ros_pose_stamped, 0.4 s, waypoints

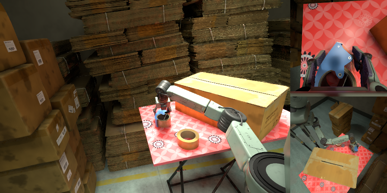R 803 -431 46, 32 -34 -88, -75 -66 -1, 76. Camera 296 353 586, 57 -71 -40, -80 -58 -11
pose: {position: {x: 0.8030, y: -0.4311, z: 0.0463}, orientation: {x: 0.884, y: -0.400, z: 0.222, w: 0.094}}
gripper: {position: 0.0761}

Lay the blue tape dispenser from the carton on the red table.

pose: {position: {x: 0.8030, y: -0.4311, z: 0.0363}, orientation: {x: 0.882, y: -0.407, z: 0.219, w: 0.094}}
gripper: {position: 0.0669}
